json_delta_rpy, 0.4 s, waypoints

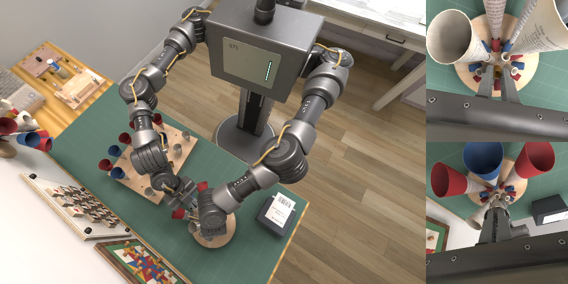R 657 45 160, 12 48 -87, -97 24 0, 5. L 676 124 82, 0 -10 -99, -100 -1 0, 14. Base. Camera 665 190 925, -32 -25 -91, -49 87 -7

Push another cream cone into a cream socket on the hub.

{"right": {"position": {"x": 2.3, "y": 8.2, "z": -16.0}, "grip": 0.07}, "left": {"position": {"x": 0.4, "y": -0.7, "z": 0.1}, "rotation": {"roll": -0.4, "pitch": 0.3, "yaw": 0.4}, "grip": 0.09}}
